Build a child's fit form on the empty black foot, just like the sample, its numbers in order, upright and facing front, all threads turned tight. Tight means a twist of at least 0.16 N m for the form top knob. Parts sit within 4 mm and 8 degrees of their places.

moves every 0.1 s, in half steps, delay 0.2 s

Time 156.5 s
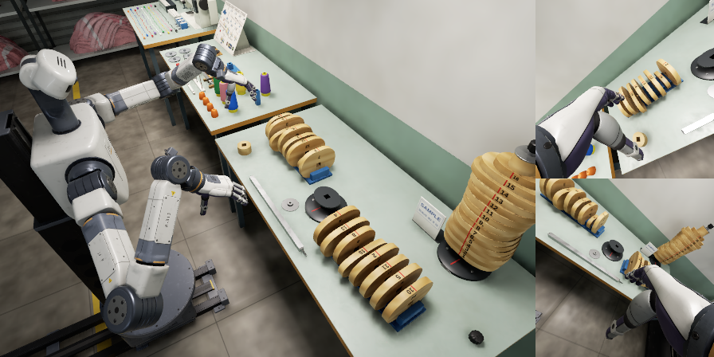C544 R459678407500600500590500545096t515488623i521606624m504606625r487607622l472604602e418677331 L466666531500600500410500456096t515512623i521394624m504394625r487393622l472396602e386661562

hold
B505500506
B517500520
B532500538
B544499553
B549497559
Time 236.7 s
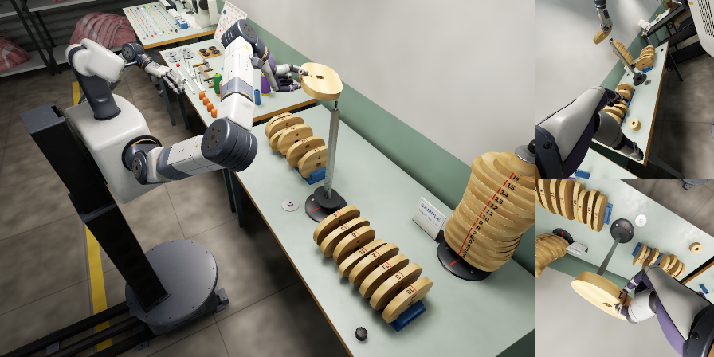C544 R525615470594514531485599501008t515531624i515562625m506545562r490543556l478541551e476616386 L388670563530594483418534546096t515512623i521394624m504394625r487393622l472396602e292684577

R552516456504466485500e501588446
R540536469502474486500
R526542484499480488500
R511534495499488491500
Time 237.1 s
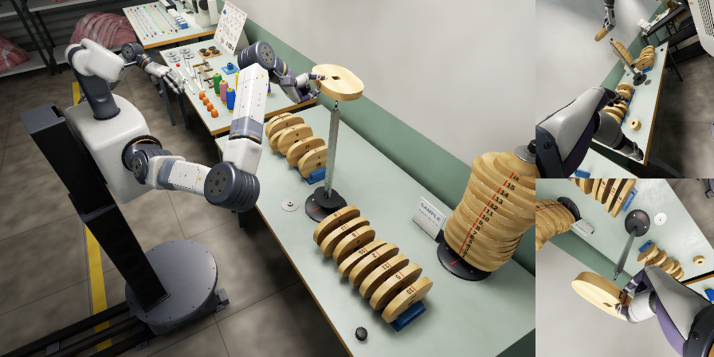C544 R535618461584503553496600500008t515531624i515562625m506545562r490543556l478541551e475634374 L388670563530594483418534546096t515512623i521394624m504394625r487393622l472396602e292684577

R500520500
hold
hold
R500500500502500499500
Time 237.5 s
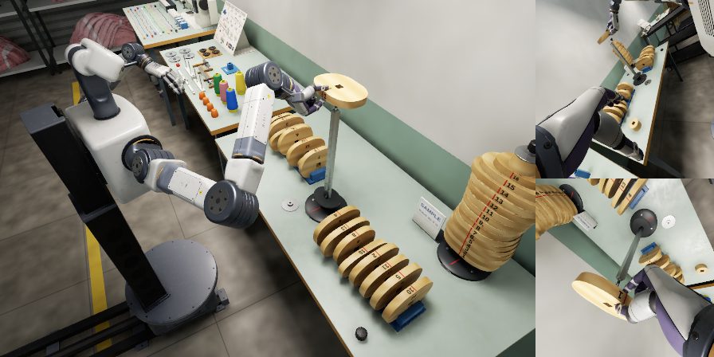C544 R536623461582501558500600500008t515531624i515562625m506545562r490543556l478541551e474640371 L388670563530594483418534546096t515512623i521394624m504394625r487393622l472396602e292684577

hold
hold
hold
hold
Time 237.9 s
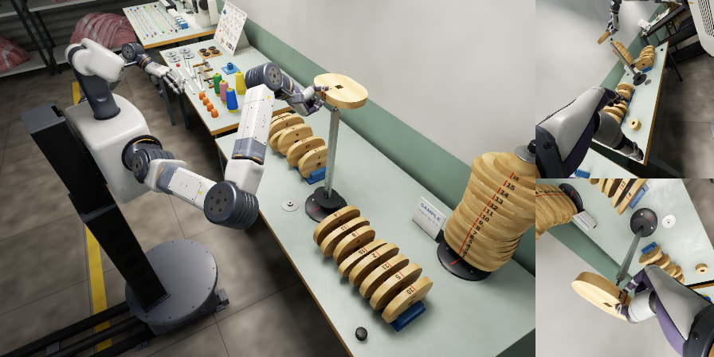C544 R536623461581500558500600500008t515531624i515562625m506545562r490543556l478541551e474640371 L388670563530594483418534546096t515512623i521394624m504394625r487393622l472396602e292684577

hold
hold
hold
hold
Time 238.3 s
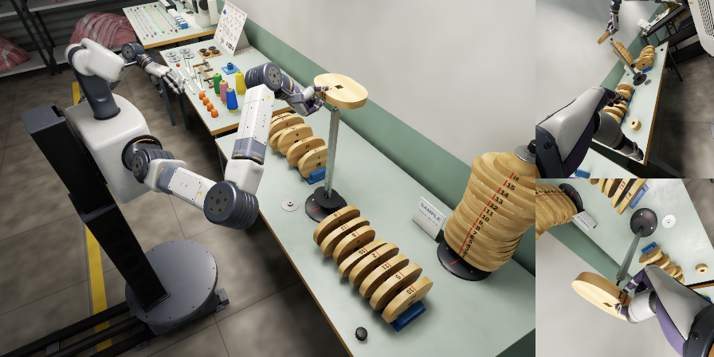C544 R536623461582500558500600500008t515531624i515562625m506545562r490543556l478541551e474640371 L388670563530594483418534546096t515512623i521394624m504394625r487393622l472396602e292683577

hold
R499510498
R497522500
R497530500
R497532500
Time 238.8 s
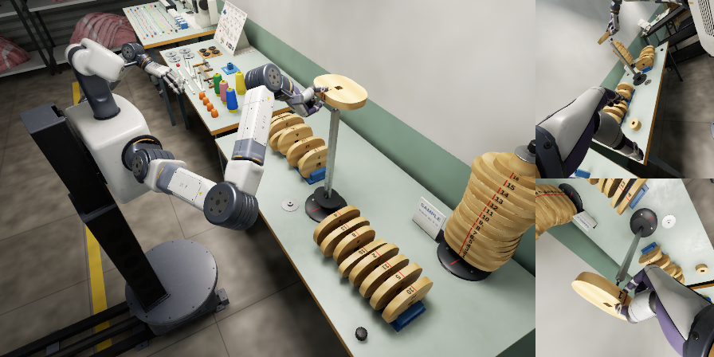C544 R536625460582500558500600500008t515531624i515562625m506545562r490543556l478541551e474641370 L388670563530594483418534546096t515512623i521394624m504394625r487393622l472396602e292684577

R499534498
R500534500
R498534501
R500534500
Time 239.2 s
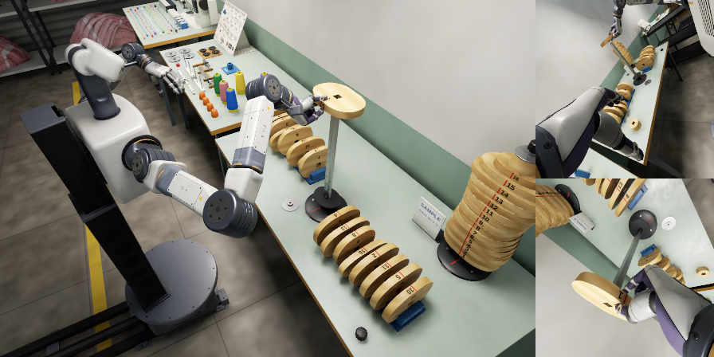C544 R536632460582500558500600500008t515531624i515562625m506545562r490543556l478541551e473645369 L388670563530594483418534546096t515512623i521394624m504394625r487393622l472396602e292684577

R500530500
R499524498
R497514500
hold
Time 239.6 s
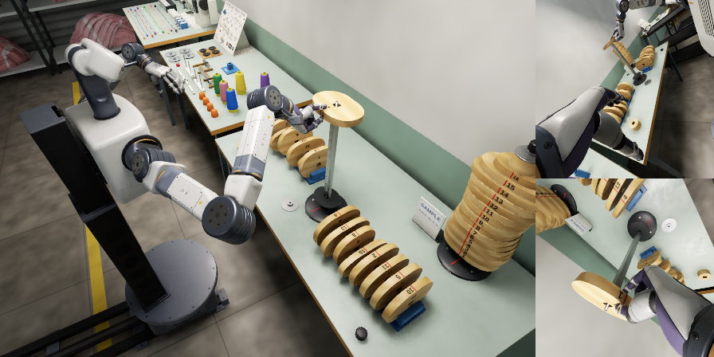C544 R536639460582500558500600500008t515531624i515562625m506545562r490543556l478541551e472649367 L388670563530594483418534546096t515512623i521394624m504394625r487393622l472396602e292684577

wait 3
R500498500
hold
R500496500
hold
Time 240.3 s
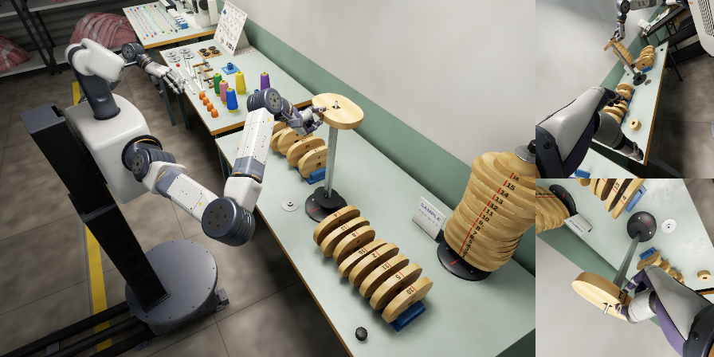C544 R536640460582500558500600500008t515531624i515562625m506545562r490543556l478541551e472649367 L388670563530594483418534546096t515512623i521394624m504394625r487393622l472396602e292684577

hold
hold
R500512500
R500530500
R500554500
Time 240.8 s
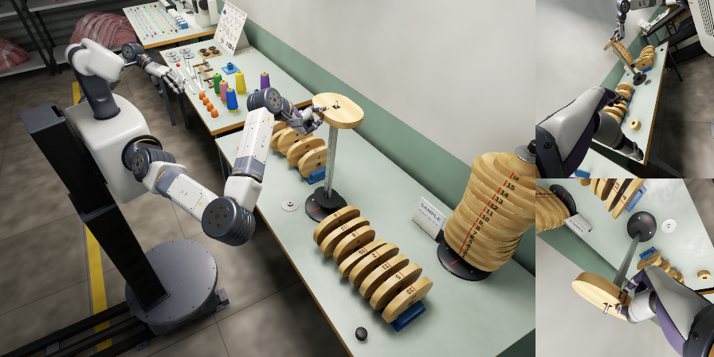C544 R536639460582500558500600500008t515531624i515562625m506545562r490543556l478541551e472649367 L388670563530594483418534546096t515512623i521394624m504394625r487393622l472396602e292684577

R499572498
R500592497499502498500
R500604500
R500612500
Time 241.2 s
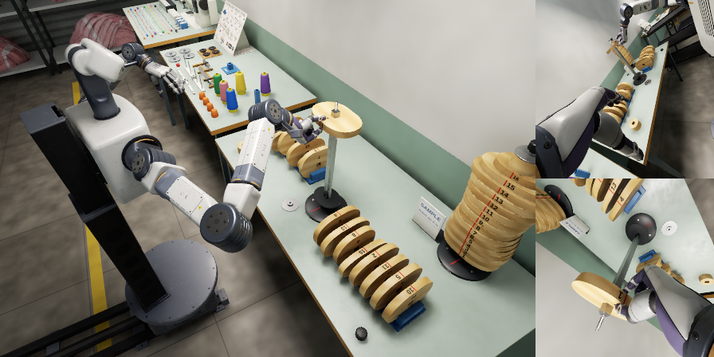C544 R536652460582500558500600500008t515531624i515562625m506545562r490543556l478541551e469655364 L388670563530594483418534546096t515512623i521394624m504394625r487393622l472396602e292684577

R500610500e483524490
R499610498
R500608500
R500612500
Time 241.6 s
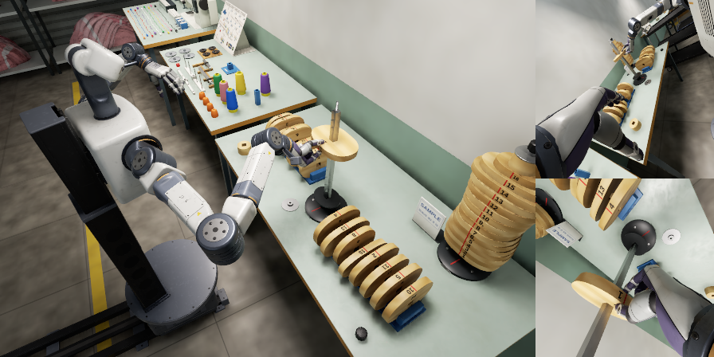C544 R536676460582500557501600500008t515531624i515562625m506545562r490543556l478541551e466659361 L388670563530594483418534546096t515512623i521394624m504394625r487393622l472396602e292684577

R500610500
R499608498
R499610498498500501500
R498602501
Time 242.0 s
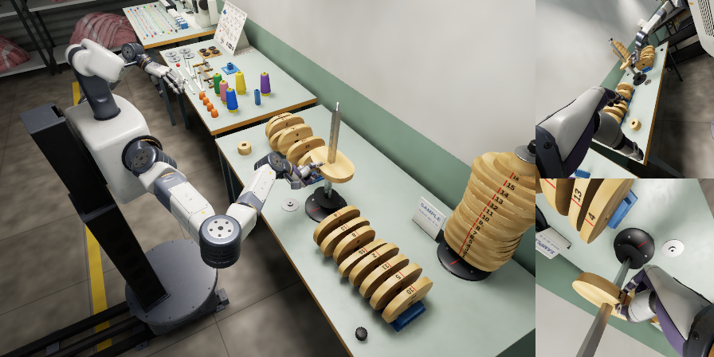C544 R536700460582500557501600500008t515531624i515562625m506545562r490543556l478541551e468658362 L388670563530594483418534546096t515512623i521394624m504394625r487393622l472396602e292683577

R500594500e533500533 Le499500498
R500578500e525508529
R499566498e520510525
R500546500e516508518
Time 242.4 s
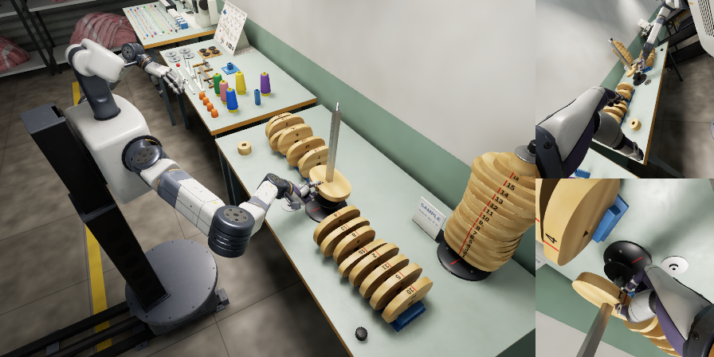C544 R536721460582500557500600499008t515531624i515562625m506545562r490543556l478541551e474658369 L388670563530594483418534546096t515512623i521394624m504394625r487393622l472396602e291683577

R500528500e509508513
R500514500
hold
hold
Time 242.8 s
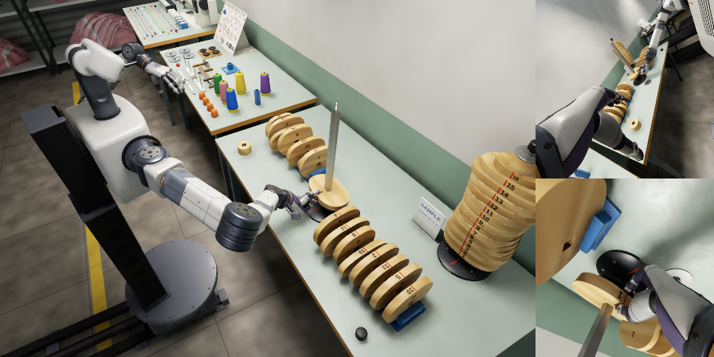C544 R536731460582501557500600499008t515531624i515562625m506545562r490543556l478541551e477659372 L388670563530594483418534546096t515512623i521394624m504394625r487393622l472396602e291683577

hold
Rt500511497i502490497
Rt500501500i500500501
Rt500498500i500502500
Rt500496500i500504500
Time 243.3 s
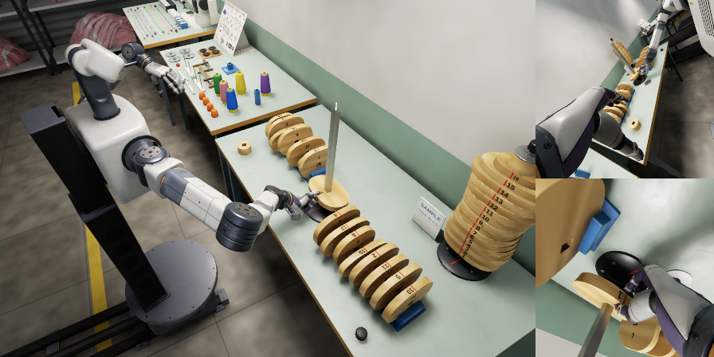C544 R536731460582501557500600499009t515530624i515562625m506545562r490543556l478541551e477659372 L387670563530594483418534546096t515512623i521394624m504394625r487393622l472396602e291683577

Ri500505499
hold
Ri499506501
Ri499506501
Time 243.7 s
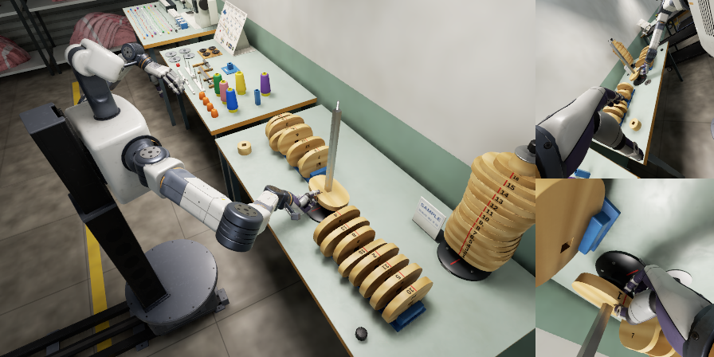C544 R536730460582501557500600499013t515526625i516563624m506545562r490543556l478541551e477659372 L387670563530594483418534546096t515512623i521394624m504394625r487393622l472396602e291683577

Ri499507502
Ri499507501
R496504498i499508501
R485504493i499508501
R476502487i499508502
R471502484i499507501
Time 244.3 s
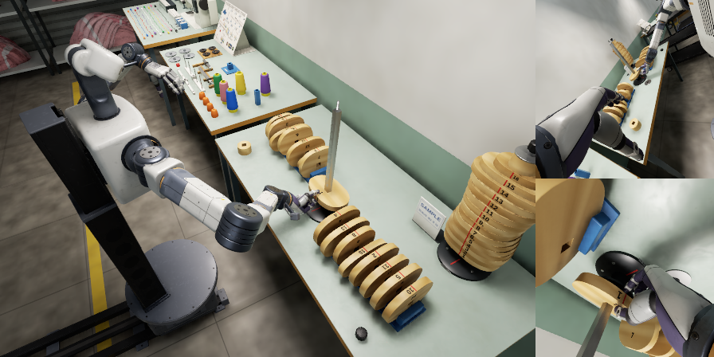C544 R534730460582500557500600499015t515526624i515566625m506545562r490543556l478541551e476659371 L387670563530594483418534546096t515512623i521394624m504394625r487393622l472396602e291683577

R471500486504502499500
R473500490512508499500i500499500m500500501
R477500492523516498500i500496500m500499505r500500503l501498503
R478498493535524497500m500499506r500499504l500498505
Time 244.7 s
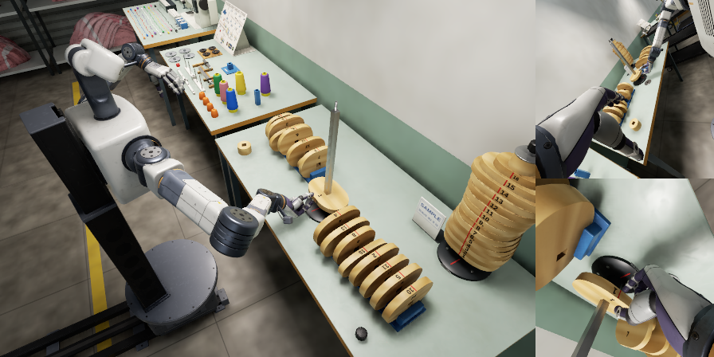C544 R528731457583498555500600503019t515525624i514572626m506545562r490543556l478541551e473659368 L387670563530594483418534546096t515512623i521394624m504394625r487393622l472396602e291683577

R478494493545530497500i501497499m500500506r500498507
R481488494550534498500m500500504r500499504
R484482494553536499500m500501504l501500502
R488478494553536499500m500500502r500500502
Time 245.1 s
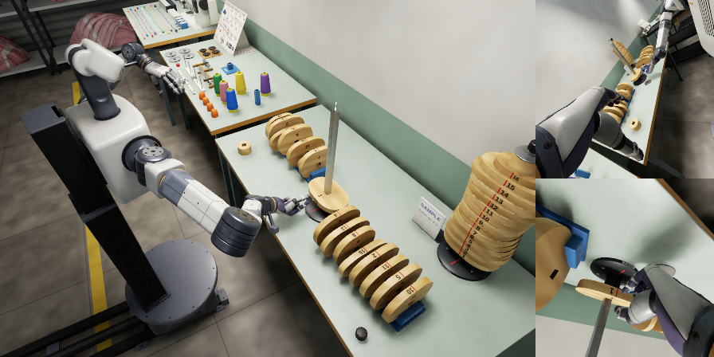C544 R524729455593483533506594532016t515525624i515568625m506544569r490541562l478539556e475662370 L387670563530594483418534546096t515512623i521394624m504394625r487393622l472396602e291683577

R493474490553538499500m500500502l500500502
R498472487553538502500m500500502r500500502l500500502
R502472486553538502500r500499501
R507470483553538502500m500500502r500499501
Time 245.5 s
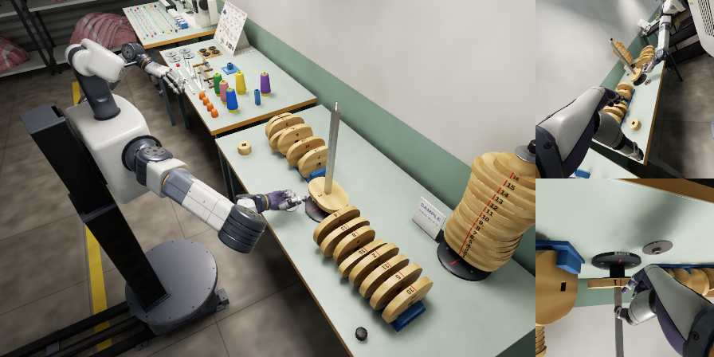C544 R523723451597477498519575563016t515525625i515568625m506544572r490541565l478539558e478664375 L388670563530594483418534546096t515512623i521394624m504394625r487393622l472396602e291683577

R512470479552538500500r500499501
R517468476552538500500e509496509
R522468472552538500500e507494510
R525468470552536500500
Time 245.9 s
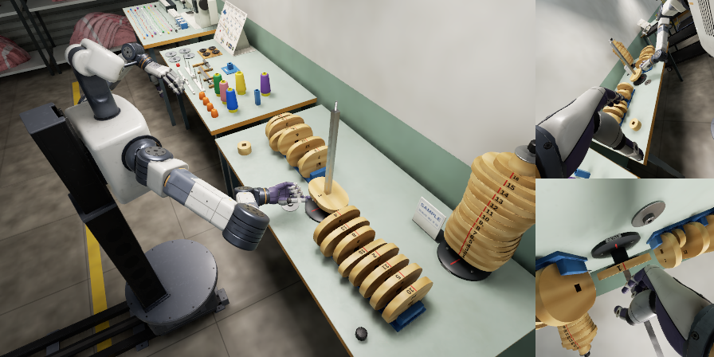C544 R525716445592485463539547579016t515525625i515568625m506544574r490540566l478539559e480665377 L388670563530594483418534546096t515512623i521394624m504394625r487393622l472396602e291683577

R528470467552536500500
R532470462552538500500
R536472457550538498500
R539472455551538496500
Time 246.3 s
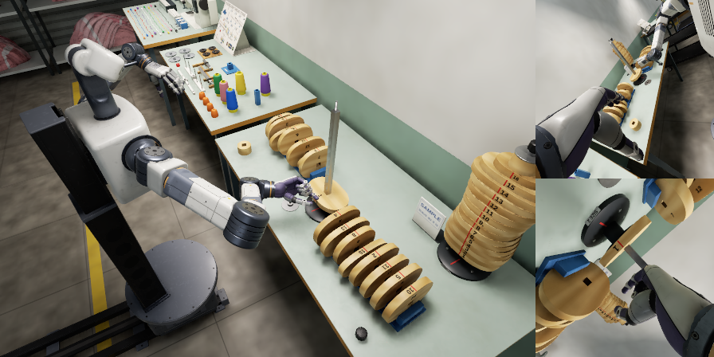C544 R531711437578505437561516577016t515525625i515568625m506544574r490540566l478539559e480664376 L387670563530594483418534546096t515512623i521394624m504394625r487393622l472396602e291683577

R541474454551538496500
R543476450549538497500
R546478447551538496500
R548478446550538494500
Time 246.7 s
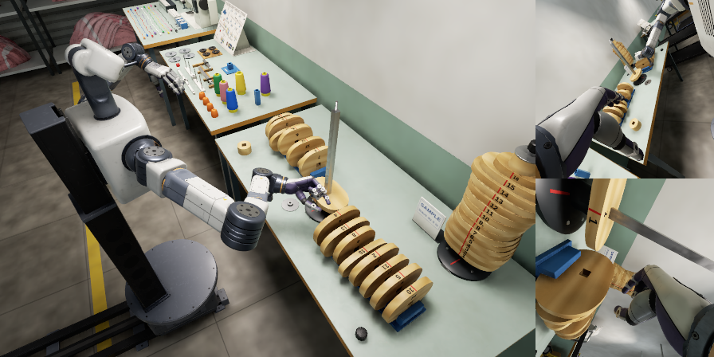C544 R539706426558530424581487557016t515525625i515568625m506544574r490540566l478539559e478661373 L387670563530594483418534546096t515512623i521394624m504394625r487393622l472396602e291683577

R548480444550540494500
R550484442550540494500
R550486442549540492500
R551488444549540492500
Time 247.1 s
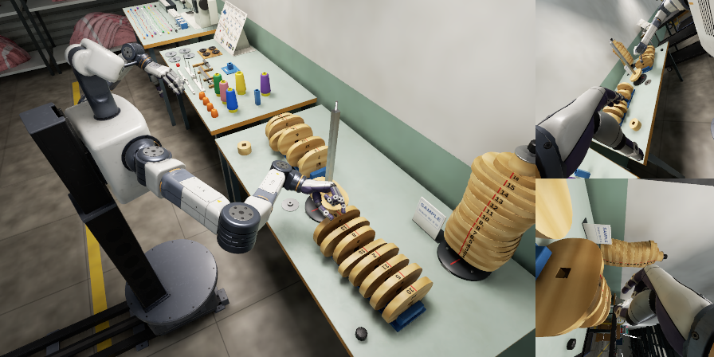C544 R548703414537557427592468522016t515525625i515568625m506544574r490540566l478539559e475659370 L387670563530594483418534546096t515512623i521394624m504394625r487393622l472396602e291683577

R549490445549540492500
R549492445549540492500
R548496446546540492500
R547500449546540492500
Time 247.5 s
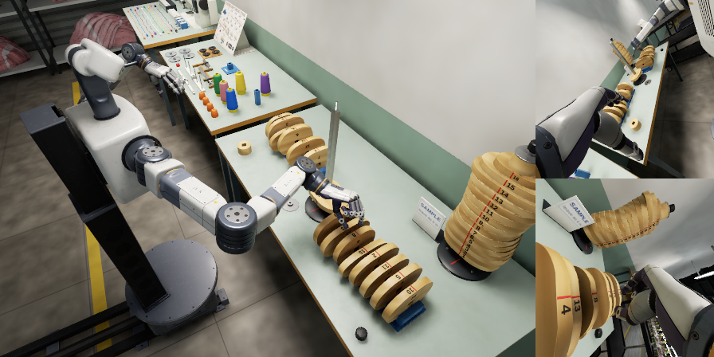C544 R559702402521580443591463480016t515525625i515568625m506544574r490540566l478539559e475658370 L387670563530594483418534546096t515512623i521394624m504394625r487393622l472396602e291683577

R545502453547540491500
R542506455549540492500
R537514462549538492500
R533520467549538492500
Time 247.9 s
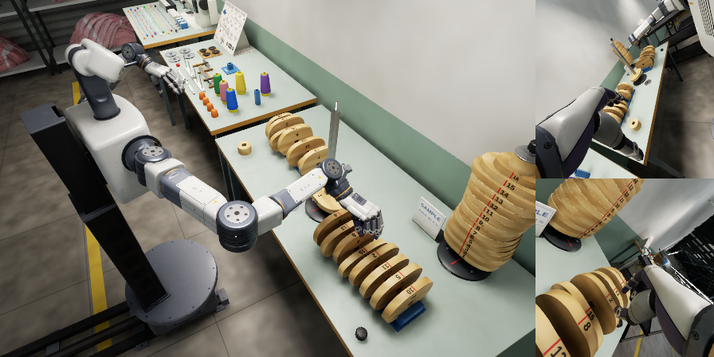C544 R568703393512595470577472442016t515525625i515568625m506544574r490540566l478539559e476658371 L388670563530594483418534546096t515512623i521394624m504394625r487393622l472396602e291683577

R524526475544534493500
R516528484538528495500
R507526490529520496500e500494497
R503518493519514496500
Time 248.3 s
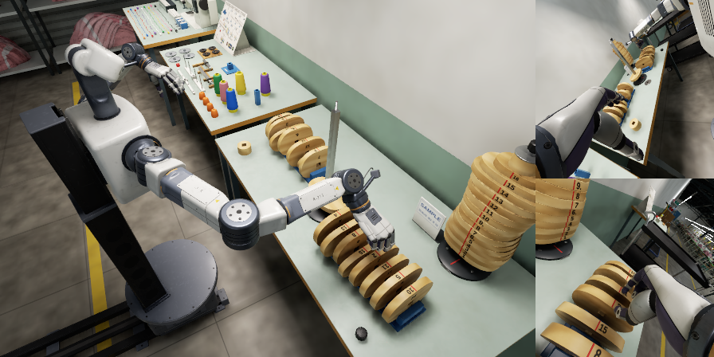C544 R574708388513599500558493419016t515525625i515568625m506544574r490540566l478539559e477658372 L388670563530594483418534546096t515512623i521394624m504394625r487393622l472396602e291683577

R500510497510508497500
hold
hold
hold
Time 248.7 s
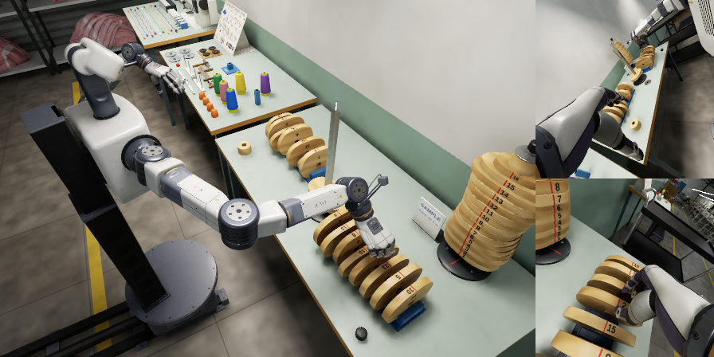C544 R574711388515598509552500414016t515525625i515568625m506544574r490540566l478539559e477657372 L388670563530594483418534546096t515512623i521394624m504394625r487393622l472396602e291683577

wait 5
R497510500
R496520501
R497528500
R498532501
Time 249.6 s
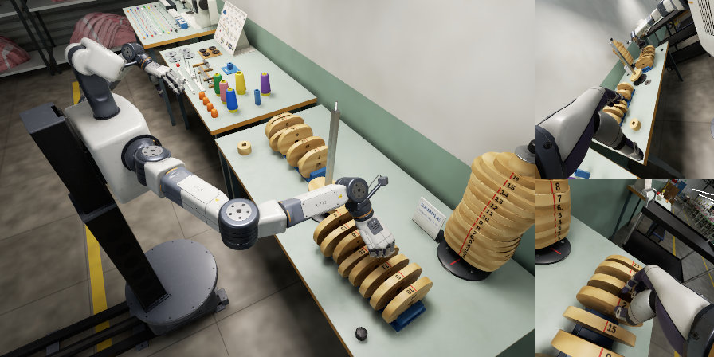C544 R574713388515599509552500415016t515525625i515568625m506544574r490540566l478539559e477658372 L387670563530594483418534546096t515512623i521394624m504394625r487393622l472396602e291683577

R498530501
R500520500
R500510500
hold
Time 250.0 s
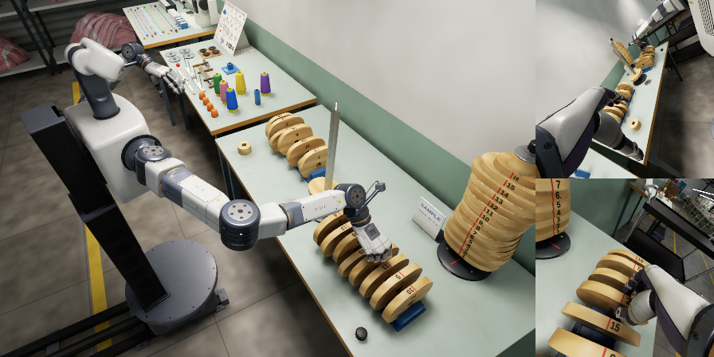C544 R573719388515599509552500415016t515525625i515568625m506544574r490540566l478539559e477659372 L388670563530594483418534546096t515512623i521394624m504394625r487393622l472396602e291683577

hold
hold
Rt500505500i500497500
hold
Rt500505500i500497500
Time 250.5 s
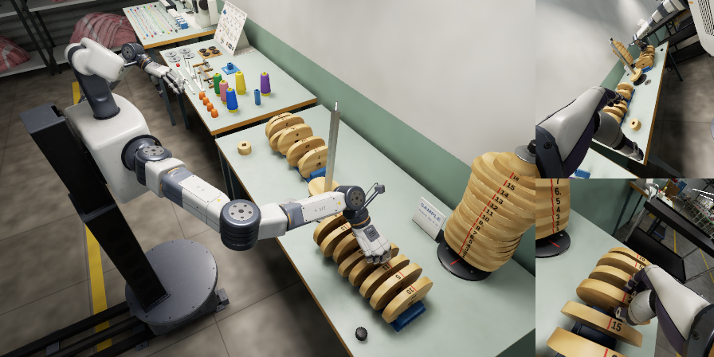C544 R573720388515599509552500415014t515526625i515568625m506544574r490540566l478539559e477659372 L387670563530594483418534546096t515512623i521394624m504394625r487393622l472396602e291683577

Rt500505500i500497500
Rt500502500i500496500
Rt500504499i500497499
Rt501512496i501490497m500500498r500500498l501500499
Rt502520493i503482494m500500497r500500497l501500497
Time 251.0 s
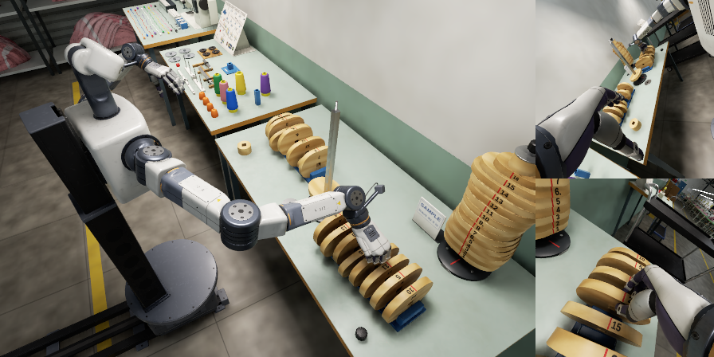C544 R573719388515599509552500415008t515531625i515565625m506544574r490540566l478539559e477659372 L387670563530594483418534546096t515512623i521394624m504394625r487393622l472396602e291683577

Rt502520492i503481493m500500497r500500497
Rt502520493i503479493m500500497r500500497l501500497
Rm500500497r500500497
Rm500500497r500500497l500500498
R500492500m500500497r500500497l500500498
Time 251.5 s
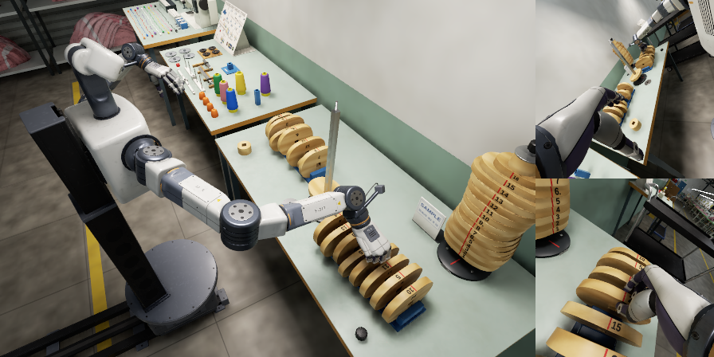C544 R573720388515599509552500415006t515533624i515564625m507544570r490540562l479539555e477659372 L388670563530594483418534546096t515512623i521394624m504394625r487393622l472396602e291683577

R500482500
R500466500m500500497r500501498l500501498
R500450500
R498438501499500498500m500500497r500501498
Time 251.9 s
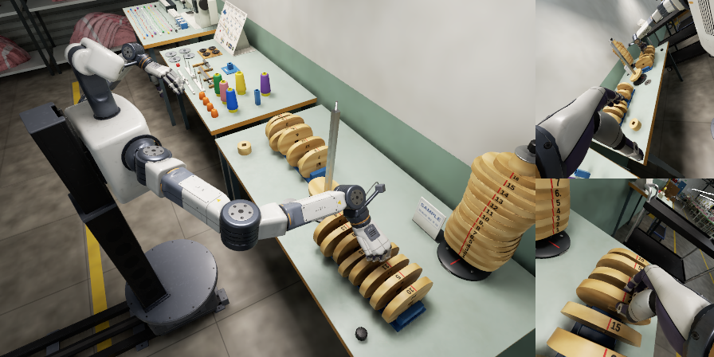C544 R573717388515599509552500415007t515533624i515564625m507544567r490540559l479539553e477658372 L388670563530594483418534546096t515512623i521394624m504394625r487393622l472396602e291683577

R496430505498498497500
R494420516494494492500m500501498r499501499l500501499
R490408531488490487500
R485402548482486481500
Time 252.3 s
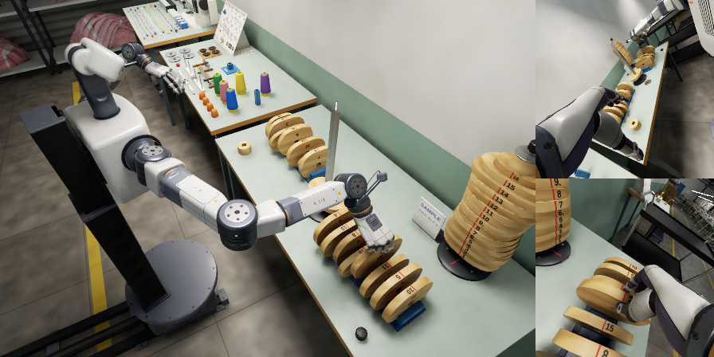C544 R573704389517598507553497415007t515533624i515564625m507544563r491541557l479540552e475656370 L388670563530594483418534546096t515512623i521394624m504394625r487393622l472396602e291683577

R481400560477482477500r500502499
R479404564473478475500
R479412564473476473500
R479420564475476471500
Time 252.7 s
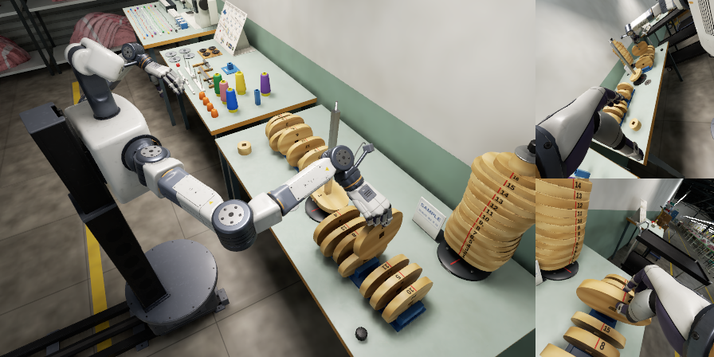C544 R570682399531595496561477424007t515533624i515564625m507545563r490543556l478541551e474655369 L388670563530594483418534546096t515512623i521394624m504394625r487393622l472396602e291683577

R477428561476476473500
R477432561476474473500
R476432556477474472500
R475432555481472470500
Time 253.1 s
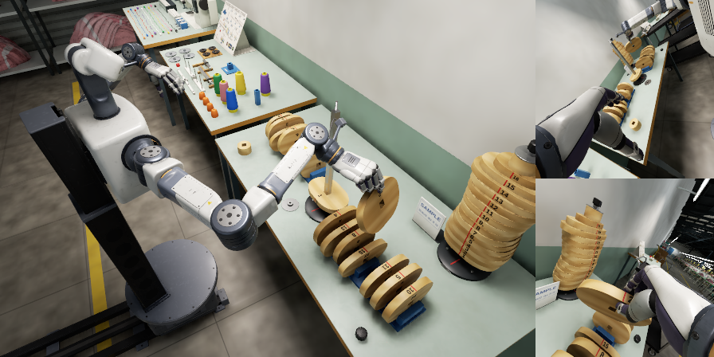C544 R566665412551585486565451443007t515533624i515564625m507545563r490543556l478541551e474654369 L388670563530594483418534546096t515512623i521394624m504394625r487393622l472396602e291683577

R472434554482472468500
R471436553484472470500
R471436553485470469500
R470436551488468469500
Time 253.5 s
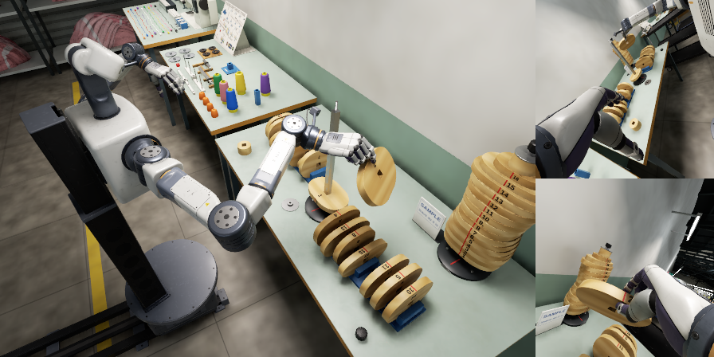C544 R561650424572568487561429465007t515533624i515564625m507545563r490543556l478541551e473654367 L388670563530594483418534546096t515512623i521394624m504394625r487393622l472396602e291683577

R467436550491468470500
R463436548492468469500
R463438548495466469500e484502484
R462442547498466470500e484504484
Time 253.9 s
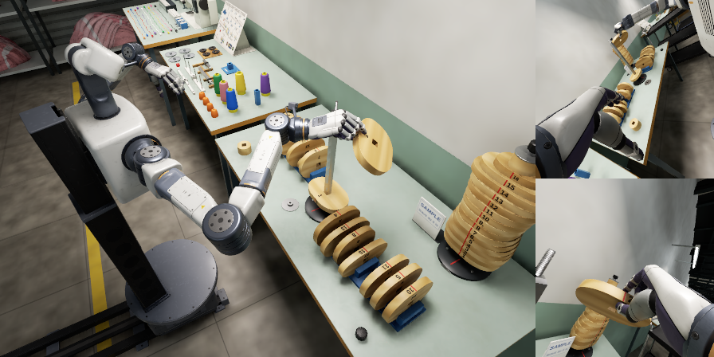C544 R555636436587550500549414484007t515533624i515564625m507545563r490543556l478541551e469653364 L388670563530594483418534546096t515512623i521394624m504394625r487393622l472396602e291683577

R459444546499466471500e487504485
R459450546502464472500e487502485
R460456543504464470500e488500487
R461468542505464472500e489500488
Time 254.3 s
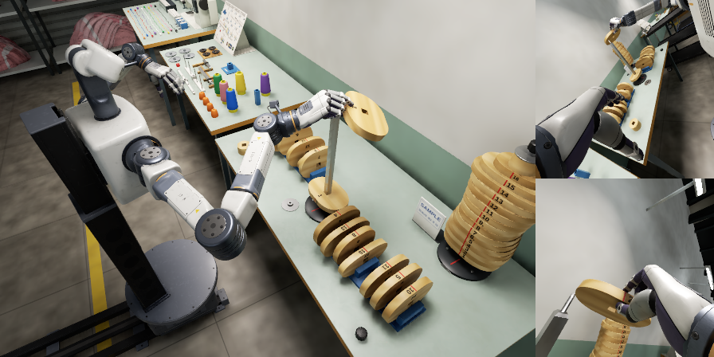C544 R547622447593530522532405497007t515533624i515564625m507545563r490543556l478541551e466654361 L388670563530594483418534546096t515512623i521394624m504394625r487393622l472396602e291683577

R460482541506464474500e490502490
R467502533506468474500e490504490
R477522523503474476500e490504490
R486532515500480483500e491502491
